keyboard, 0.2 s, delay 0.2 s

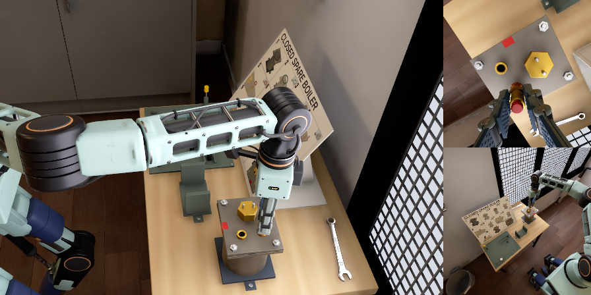R 125 776 582, 0 100 0, 10 0 100, 22. Base. Camera 1735, 3 70 71, 100 -5 0

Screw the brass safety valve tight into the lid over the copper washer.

> f1 s1 x22
